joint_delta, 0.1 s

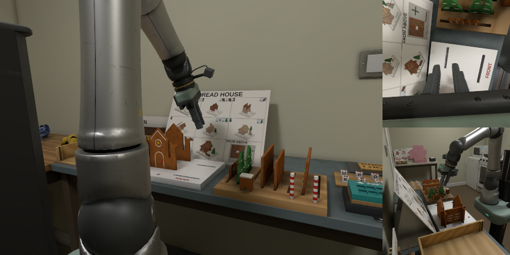R joints -33 2 -15 109 -20 59 105, 481 71 173, 27 -23 -94, -95 -23 -22, 20. Torso joints 399. Base. Camera -213 -270 299, 87 47 -18, 47 -88 -4

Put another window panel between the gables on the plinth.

R520497483500515510543500
